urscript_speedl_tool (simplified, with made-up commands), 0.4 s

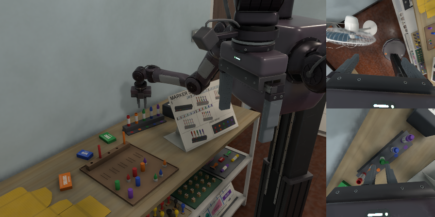R -129 707 1471, 0 98 18, 100 0 -1, 24. L 135 230 429, 0 100 0, -34 0 94, 110. Base. Camera 1647, -1 44 90, 100 1 0

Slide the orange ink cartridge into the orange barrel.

right: speedl(in_tool([-0.216, -0.094, -0.072, 0.26, 0.02, -1.33]), a=5)
right: rq_move(200)
left: speedl(in_tool([0.000, -0.001, 0.000, 0.00, 0.00, 0.00]), a=5)
left: rq_move(0)
set_base([0.000, 0.000, 0.000])
